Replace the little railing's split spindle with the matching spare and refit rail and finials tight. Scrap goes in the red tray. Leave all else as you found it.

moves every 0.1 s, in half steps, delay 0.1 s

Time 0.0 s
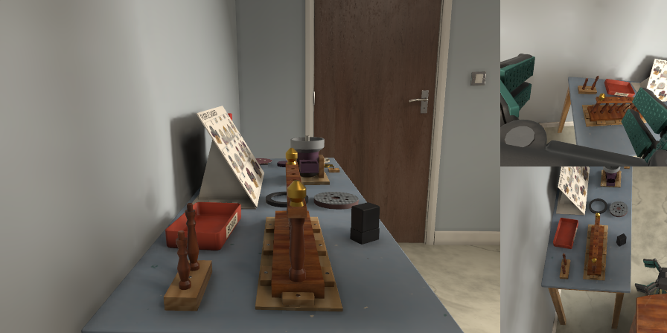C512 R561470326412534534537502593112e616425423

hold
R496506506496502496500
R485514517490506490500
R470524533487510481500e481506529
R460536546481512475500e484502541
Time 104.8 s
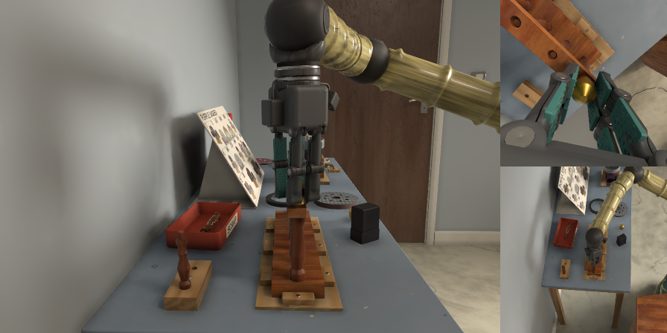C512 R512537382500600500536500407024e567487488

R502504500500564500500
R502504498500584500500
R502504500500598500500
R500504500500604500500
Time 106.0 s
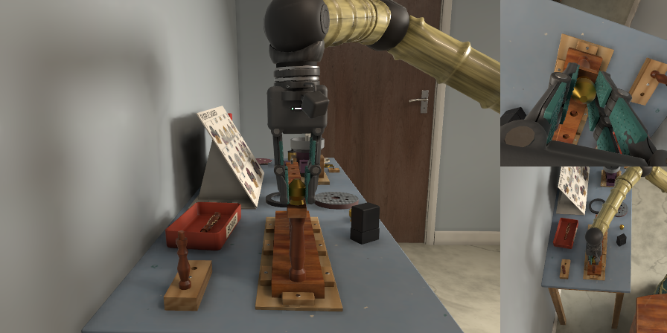C512 R512537382500600500404500529024e577465481

R500502502500612502500
R500502502500610502500
R500502502500610500500
R500502502500612500500
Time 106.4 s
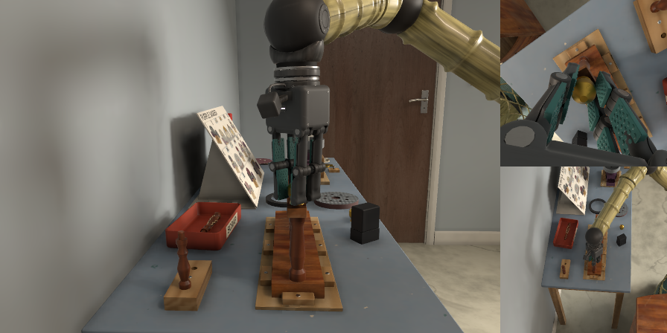C512 R512537381500600499458501591024e582456476

R500502502502610502500
R500502502502610500500
R500502504500610500500
R500502504502610502500e537450448
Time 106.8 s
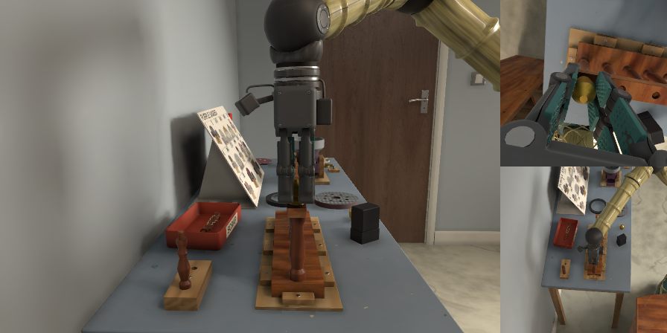C512 R512538381500600499530500595024e587448470

R500502504502610500500
R500502502500612500500
R500500504502612502500e541456432
R500500504502610500500
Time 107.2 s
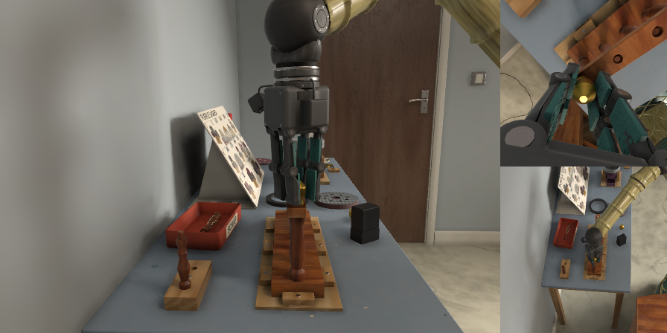C512 R512538381500600499591500542024e594439459

R500500504502610500512
R500500504502580502500
R500500502502534502500
R500500500500480500500e482514531
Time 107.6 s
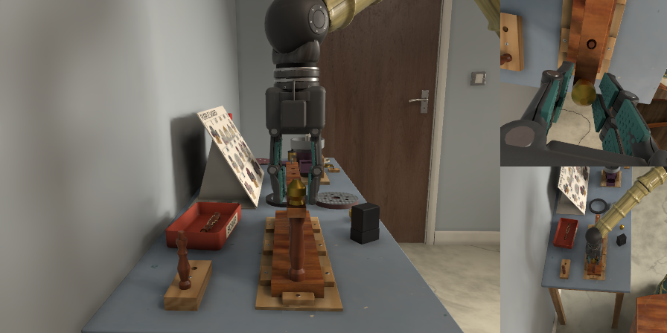C512 R512538382500600500597500477036e602432446

R500500500500432498500
R500502502500404498500e450548588
R502500496502396500500e446558590
R500500498500392500500
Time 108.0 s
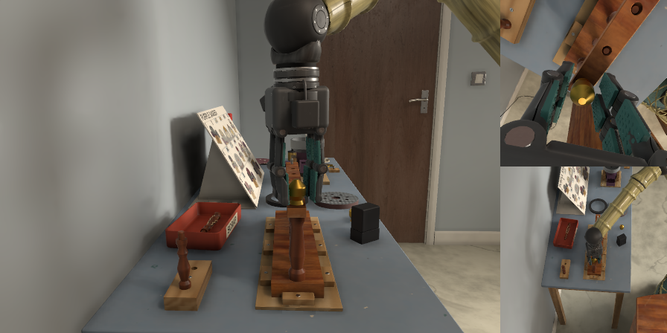C512 R512538382500600500596500529036e595438457

R500502500500390500500
R500500498500390500500
R502500498500392498500
R500502498500392498500
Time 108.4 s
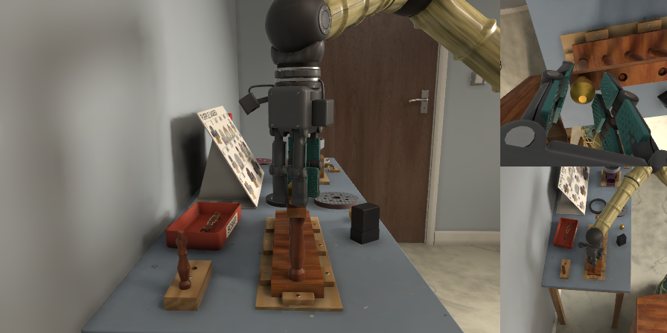C512 R512538382500600500543500590036e586449471

R500502500500390500500
R500500498500394500500
R502500498500402500500e485528515
R500502498500406500500
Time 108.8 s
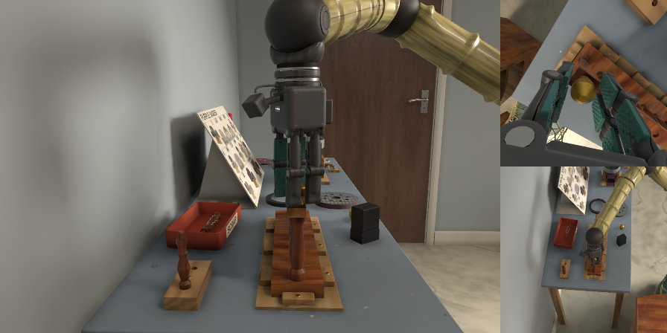C512 R512538382500600500456500590036e579461479

R502500498502400500500e483530515
R500500500502394498500
R500500500500392498500
R500500498500392500500
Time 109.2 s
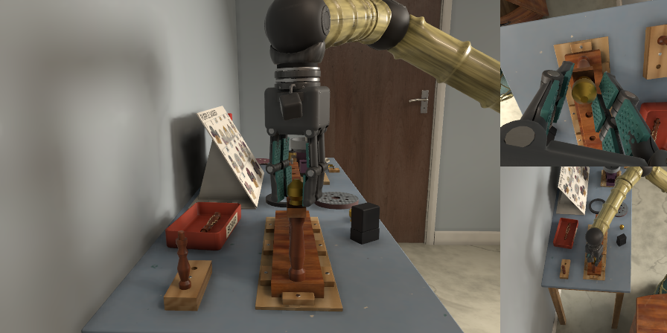C512 R512538382500600500405500532036e575469483

R500500500500392500500
R502500500500394500500
R500502500500396500500
R500500498502396500500
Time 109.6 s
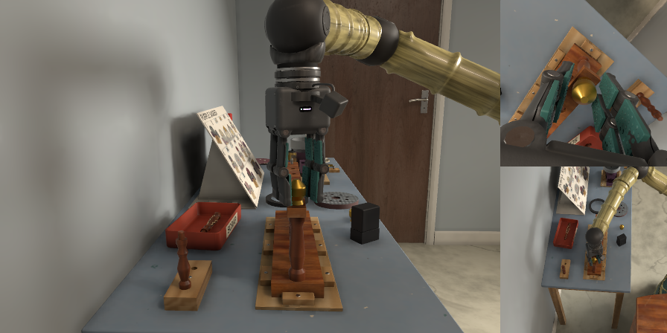C512 R512538382500600499407499462036e572475486

R500500498502396500500
R502500496500396498483
R502500500500428500500
R500502500500470500500
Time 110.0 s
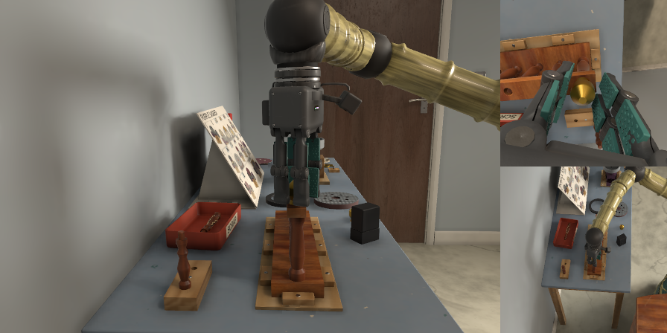C512 R512538382500600500462500407025e568484488

R500500498502492500500
hold
R500500500500500500493
R500500500500500500504
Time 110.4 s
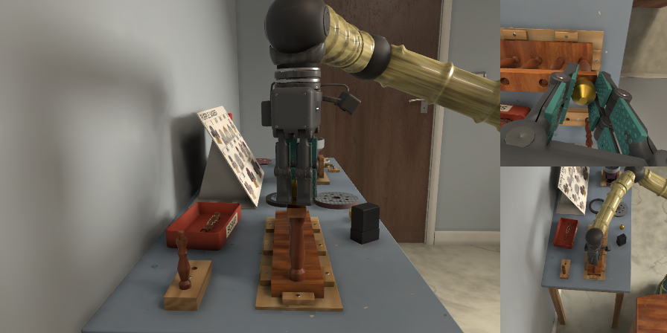C512 R512538382500600500466500406024e568484487

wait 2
R500500498500546500500
R500500500500590500500
R500500500500604500500
R500500500500604500500
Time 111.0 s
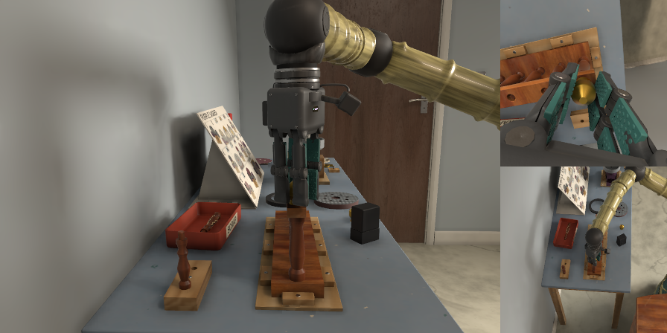C512 R512538382500600500437500423024e569481487

R502500500500604502500
R502500500500604502500
R500500500500606502500
R500500502500606500500
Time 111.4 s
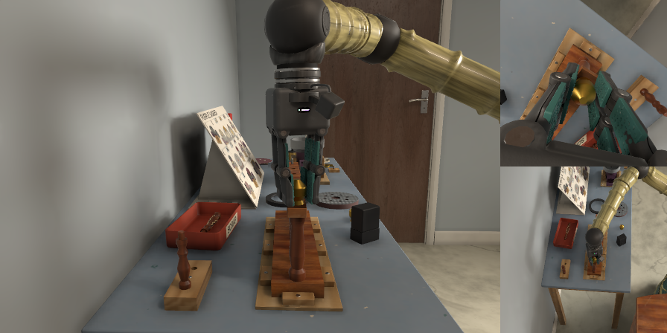C512 R512538382500600500400500490024e573473485

R500500502500606500500
R502500502500608502500
R502500502500610502500
R502500502500610500500
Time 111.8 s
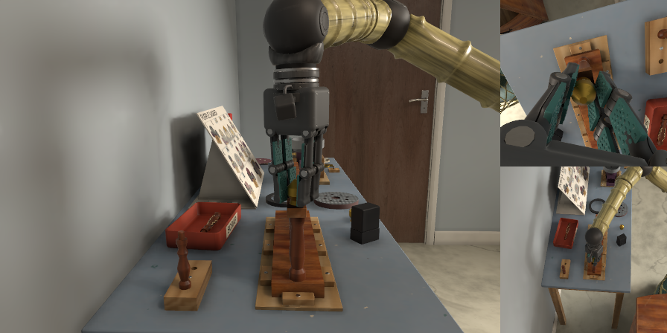C512 R512538382500600499432501573024e578463480

R500500502502610500500
R500500502502610500500
R500500502502610500500e532446459
R500500502502610500500
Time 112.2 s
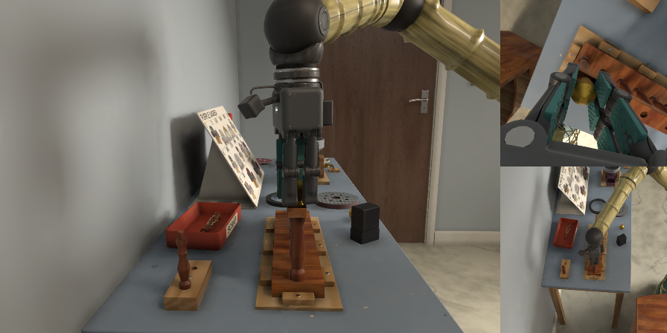C512 R512538382500600499498501600024e582456476

R500500502502612502500
R500500502502612502500
R500498502502608500500
R500498502500610500500
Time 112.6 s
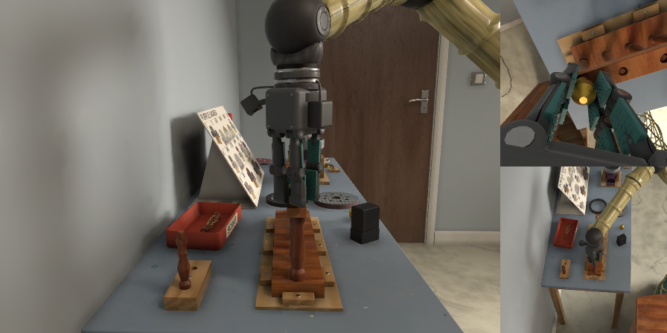C512 R512538382500600499573500568024e589445466

R500498502500610500500
R500498502502610500512e541458430
R500498502502580500500
R500498502502534500500e509492486
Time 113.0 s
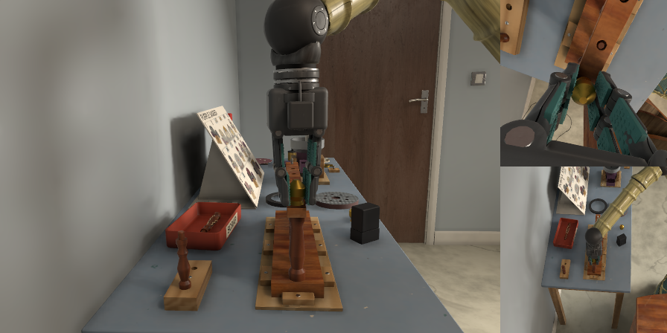C512 R512538382500600499599500484029e598435451

R500500502502478500500e480520537
R500502502502430500500
R500502500500402500500
R502500496500392500500
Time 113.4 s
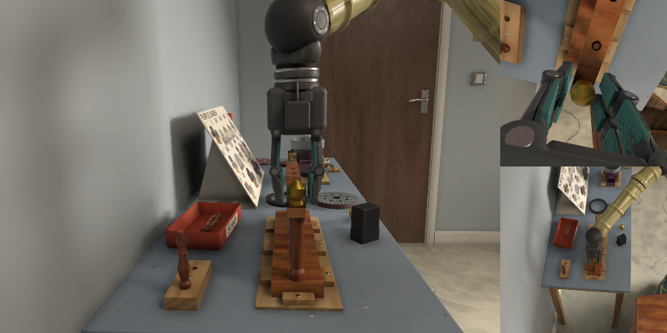C512 R512538382500600500600500500036e595439458

R502500498500390500500
R500502500500390498500
R500502500500390498500
R500500498500390500500
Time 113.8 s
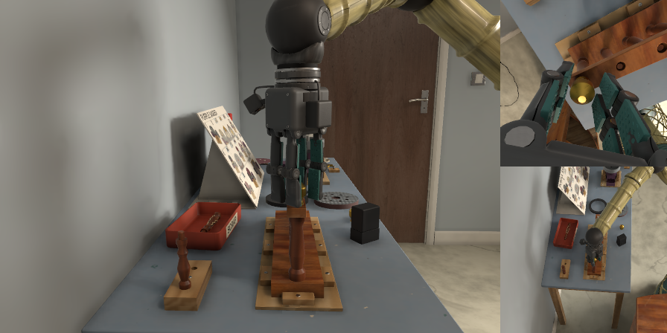C512 R512538382500600500567500574036e587448470

R500500498500392500500
R500500498502390500500
R500502498502394500500e481534521
R502500498500402498500e487524513
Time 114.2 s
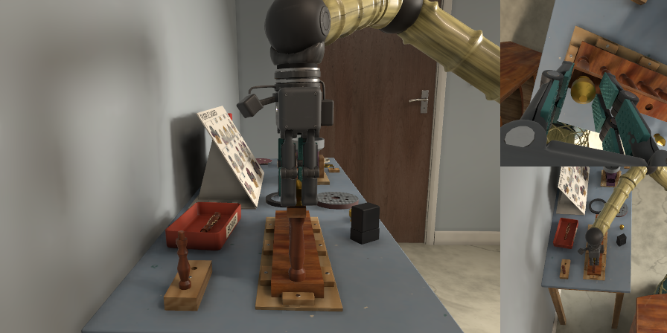C512 R512538382500600500480500598036e579460479

R502500498500406498500
R500500500500402500500
R500502500500394500500
R500500498500394500500
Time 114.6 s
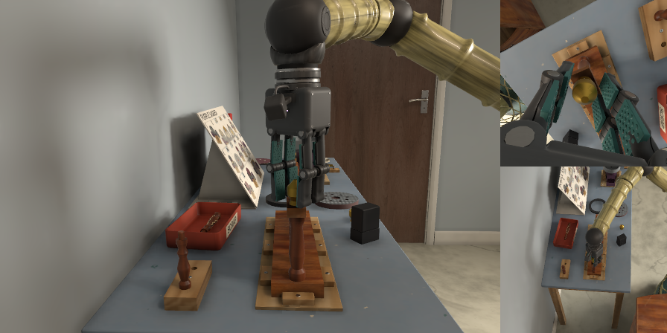C512 R512538382500600500425500566036e577466482

R500500498500394500500
R500500500502396498500
R500500500502396498500
R502500498500396500500
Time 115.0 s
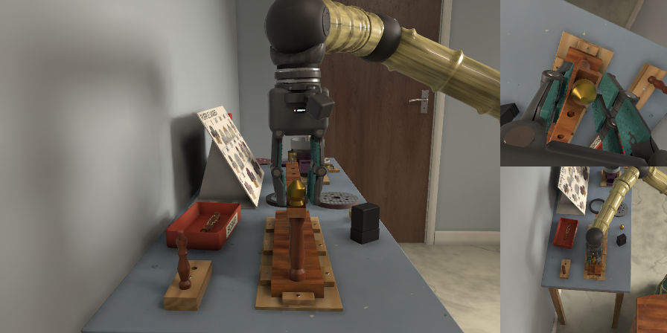C512 R512538382500600500402500481036e571477485

R502500498500396500500
R500500500500396500500
R500502498500396500483
R500500498500426500500
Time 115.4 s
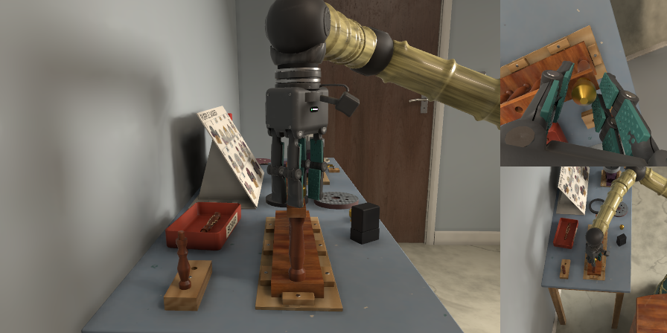C512 R512538382500600500437500423036e569482487

R500500500502468500500
hold
R500498500500500500500
R500498500500500500492
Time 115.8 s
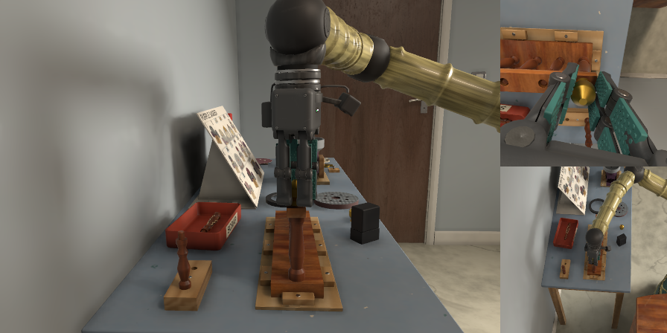C512 R512538382500600500466500406025e568485488

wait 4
R500496500
hold
hold
R502496500500544500500
R500496500500590500500
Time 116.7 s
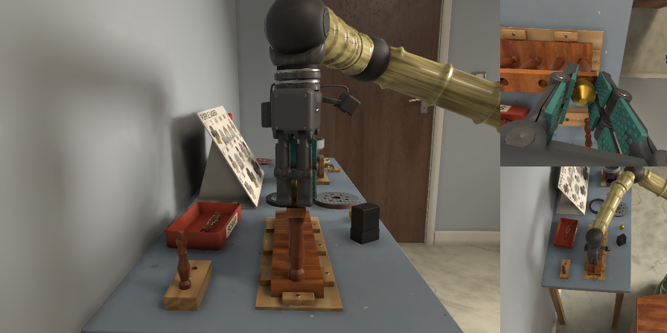C512 R512538382500600500466500406024e568485488

R500496500500604500500
R502496500500604500500
R502496500500604500500
R502496500500606502500
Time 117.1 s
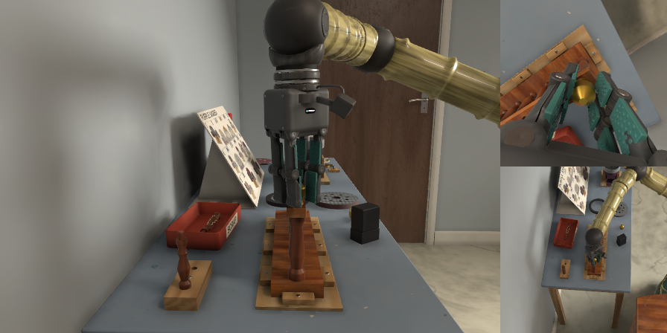C512 R512538382500600500412500452024e571479486

R500496502500606502500
R500496502500604500500
R500498502500606500500
R502498502502608500500
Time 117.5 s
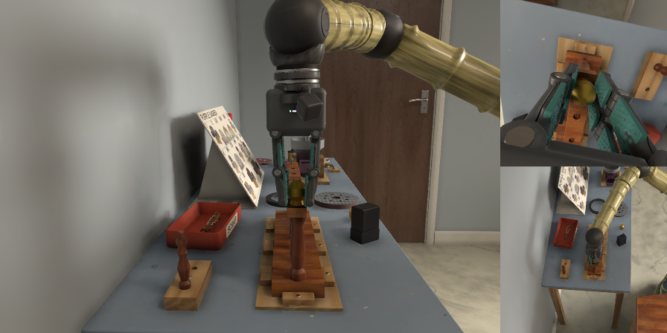C512 R512538382500600499404500529024e574471484

R502496502502610500500
R500496502500612500500
R500496502500610502500
R502496502500608502500
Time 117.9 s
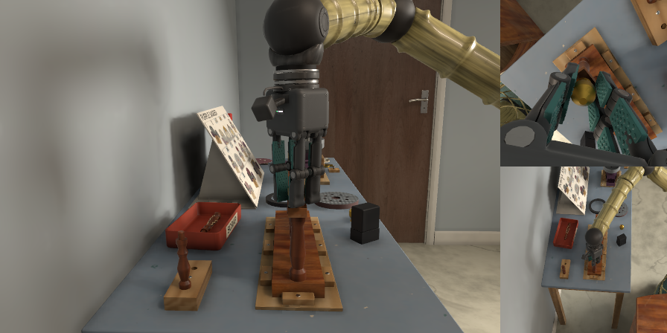C512 R512538382501600500458501591024e579461479

R502498500500610500500
R502496502500610500500
R500496502500610500500
R500496500502610500500
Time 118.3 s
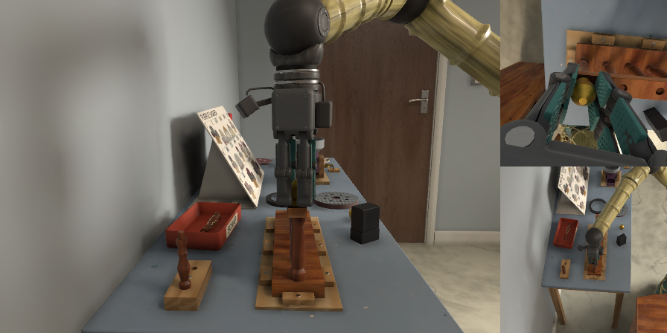C512 R512538382500600499548501588024e586449471

R500496500502610500500e537448444
R502496502500610500504
R502496502500610502500
R500496502502610502512
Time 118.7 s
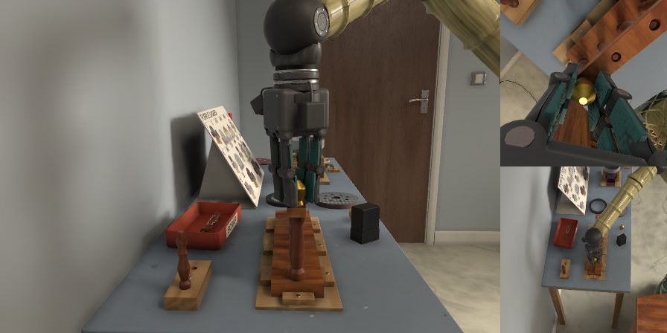C512 R512538382501600499594500533024e592441462

R500498502502582500500
Re507494488
R500502500500476500500e478522537
R500502500500426500500
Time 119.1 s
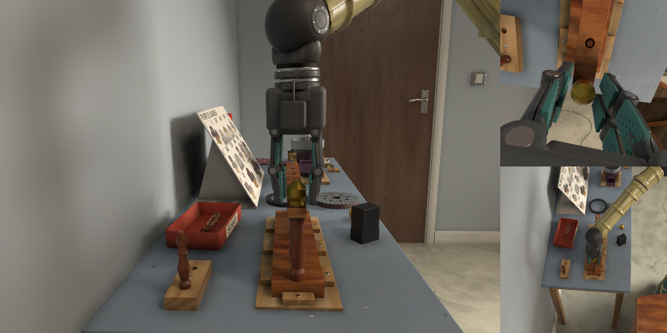C512 R512538382500600500597500477036e597436454

R500502500500398500500
R500500498500390500500
R500500498500390500500
R500500500500390500500
